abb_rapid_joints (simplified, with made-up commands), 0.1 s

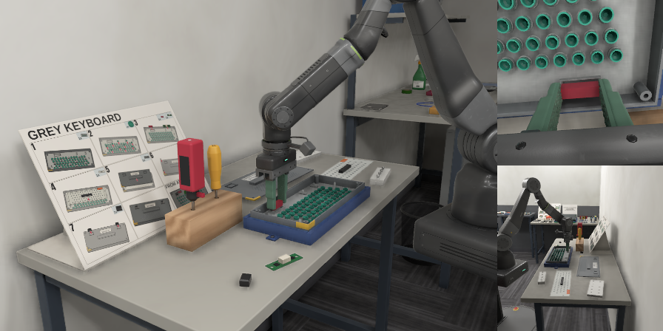R joints -55 41 89 0 50 39, 397 361 45, 0 0 -100, -27 96 0, 39. Torso joints 424. Base. Camera -374 1085 448, 74 -61 -28, -64 -77 -2
MoveAbsJ [-54.5,41.2,89.1,-0.1,49.6,39.2], v10, fine, tool0;
g_MoveTo 38.8;
Set_torso [423.8];
Set_base [0.0,0.0,0.0];

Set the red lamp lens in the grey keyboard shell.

MoveAbsJ [-54.5,41.9,89.0,0.0,49.5,39.1], v30, fine, tool0;
g_MoveTo 34.0;
Set_base [-0.1,0.0,0.0];
